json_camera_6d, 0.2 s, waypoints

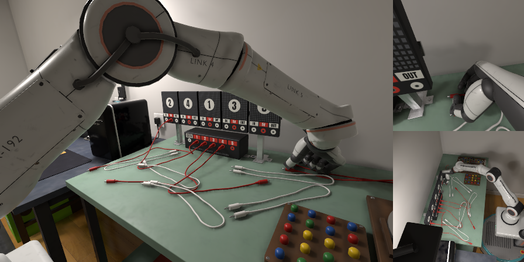R 343 118 655, -20 67 72, 90 -17 41, 8, tips 26 45 155, 25 88 157, 9 62 105, -14 57 94, -30 55 84. Base. Camera 1097, -6 -96 -28
{"arm": {"position": [0.343, 0.118, 0.655], "rotation": [-0.394, -0.725, 0.565, 0.897, -0.168, 0.409], "gripper": 0.008, "thumb": [0.026, 0.045, 0.155], "index": [0.025, 0.088, 0.157], "middle": [0.009, 0.062, 0.105], "ring": [-0.014, 0.057, 0.094], "little": [-0.030, 0.055, 0.084]}, "base": [0.000, 0.000, 0.000]}

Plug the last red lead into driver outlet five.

{"arm": {"position": [0.352, 0.120, 0.661], "rotation": [-0.364, -0.732, 0.576, 0.915, -0.166, 0.367], "gripper": 0.007, "thumb": [0.024, 0.046, 0.155], "index": [0.025, 0.087, 0.157], "middle": [0.009, 0.061, 0.105], "ring": [-0.014, 0.057, 0.093], "little": [-0.030, 0.056, 0.084]}, "base": [0.000, 0.000, 0.000]}
